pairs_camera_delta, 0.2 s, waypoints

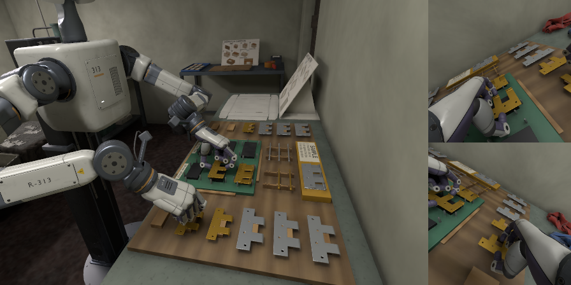R -70 172 580, 10 75 65, 98 2 -18, 13, tips 17 27 107, 17 67 108, 6 43 74, -10 40 66, -21 39 59. L 14 86 739, 10 98 20, -94 3 33, 27, tips 16 -19 107, 16 -77 108, 6 -45 63, -10 -43 56, -22 -42 51. Base. Camera 1296, -6 -89 -45

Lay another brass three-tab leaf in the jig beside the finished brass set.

R: position x=+0 y=+0 z=+0 grip=+1 thumb thumb_x=+0 thumb_y=+0 thumb_z=+0 index index_x=+0 index_y=+0 index_z=+0 middle middle_x=+0 middle_y=+0 middle_z=+0 ring ring_x=+0 ring_y=+0 ring_z=+0 little little_x=+0 little_y=+0 little_z=+0 | L: position x=+1 y=+8 z=+4 grip=-15 thumb thumb_x=+0 thumb_y=-7 thumb_z=-2 index index_x=+1 index_y=+8 index_z=-3 middle middle_x=+0 middle_y=+0 middle_z=+0 ring ring_x=+0 ring_y=+1 ring_z=+0 little little_x=+0 little_y=+0 little_z=+0 | base forward=+0 left=+0 turn_left=+0.0
